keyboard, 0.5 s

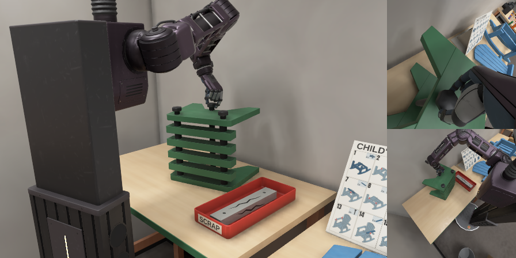R 65 244 1296, -19 97 17, 73 26 -63, 19, tips 12 17 104, 13 61 105, 5 38 53, -8 35 47, -18 35 43. Base. Camera 1290, -1 26 97, 100 4 0

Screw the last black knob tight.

> q13 x1 thumb -3 -14 3 index -1 13 2 ring 0 0 -1
